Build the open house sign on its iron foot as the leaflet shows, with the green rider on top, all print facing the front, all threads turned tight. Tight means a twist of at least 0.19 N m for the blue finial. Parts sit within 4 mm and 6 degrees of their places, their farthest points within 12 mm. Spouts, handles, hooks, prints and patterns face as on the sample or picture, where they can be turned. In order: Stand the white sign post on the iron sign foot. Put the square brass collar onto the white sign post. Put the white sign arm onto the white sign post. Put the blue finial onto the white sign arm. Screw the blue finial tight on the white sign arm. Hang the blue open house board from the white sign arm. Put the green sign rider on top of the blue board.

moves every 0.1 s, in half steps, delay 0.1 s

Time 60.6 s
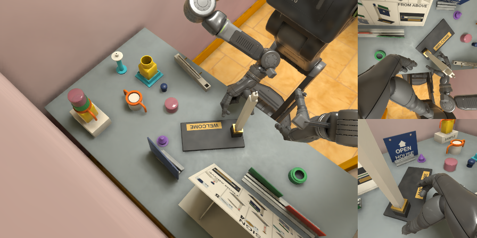C565 R555729368505575434400502495090t515491624i523603625m505588626r490540566l479540559e517664436 L575665337494545589520413545096t515512623i521394624m504394625r487393622l472396602e649660325

Rt500498500
hold
Rm500501500
Rt500503501m500499500
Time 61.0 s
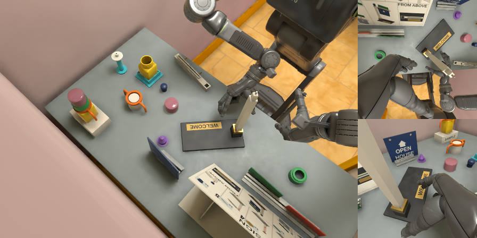C565 R555729368505575434400502495096t515487623i524606624m506606625r490540566l479539560e517664436 L575665337494545589520413545096t515512623i521394624m504394625r487393622l472396602e649660325

R497496508504498502500t500511501i500494501m500493500
R490496517511496505500t500516501i500489501m500488500
R480494530521494509500t500514500i500488500m500488500
R473494539529490512500t499512500i500489500m500488500
R468492544535488512500t499513500i500488500m500488500
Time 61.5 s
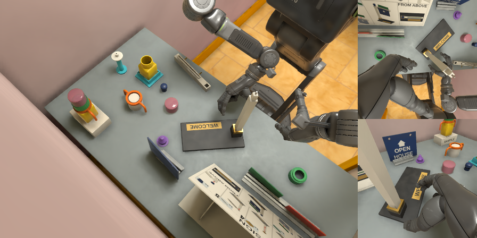C565 R553729372504581442400499492074t516504624i523593625m506593625r490540566l479539560e515659437 L575665337494545589520413545096t515512623i521394624m504394625r487393622l472396602e649660325

R468492548537486513500t500507500i500487500m500488500
R468494548537486513500t500505500i500490500m500494500
R470496549536486515500t500503500i500495500m500495500
R468496546536488515500t500502500i500499500m500499500
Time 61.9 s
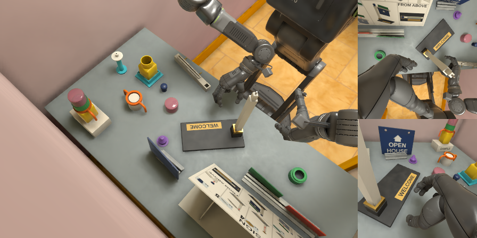C565 R546729381500593463402493482052t515513624i523579625m506581625r490540566l479539560e511651439 L575665337494545589520413545096t515512623i521394624m504394625r487393622l472396602e649660325

R468494546536488515500t501507500i500498500m500496500r500500499l500501498
R468494546536488515500t501500500i500499500m500499500r500500501l500501500
R468496546536486515500t500505500i500496500m500496500r500500499l500500499
R468496546536486515500t499498500i501500500m501500500r500500501l501500501e493484511
